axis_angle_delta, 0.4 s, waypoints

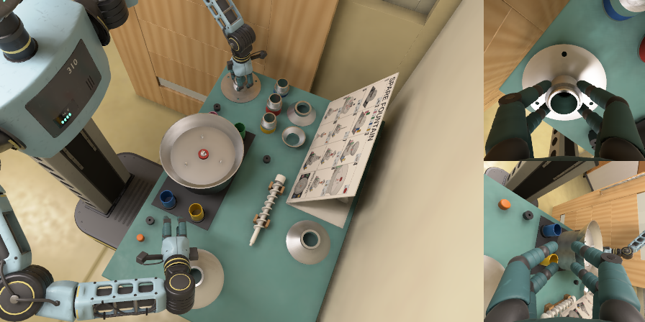R 415 -130 170, -53 65 -55, -12 58 80, 18, tips 19 -17 131, 19 17 131, -19 17 131, -19 -17 131. L 341 461 32, 0 1 -100, 71 -71 0, 35, tips 19 25 130, 19 -26 131, -19 -26 131, -19 25 131. Base. Camera 672 -285 1143, -16 38 -91, 91 42 1

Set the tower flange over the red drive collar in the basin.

right position: -1.0 0.3 -0.8; rotation: -0.12 -0.99 0.12 4.1; gripper: 3.4; thumb: 0.0 -0.8 0.0; index: 0.0 0.8 0.0; middle: 0.0 0.8 0.0; ring: 0.0 -0.8 0.0
left position: 0.0 -0.1 2.8; rotation: -0.06 0.08 -0.99 1.0; gripper: 2.0; thumb: -0.1 -1.7 -0.6; index: 0.0 2.6 -1.1; middle: 0.0 2.5 -1.0; ring: 0.0 -2.6 -1.0
base: 0.0 0.0 0.0
